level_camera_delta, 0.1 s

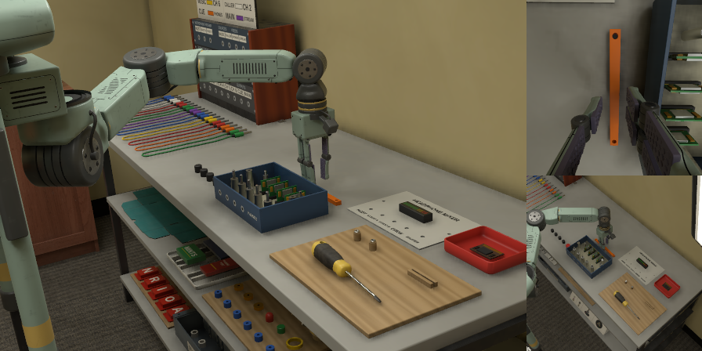R 79 526 1438, 0 100 0, -89 0 -46, 30. Base. Camera 576, -3 34 94, 100 8 0

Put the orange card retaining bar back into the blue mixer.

R500509500
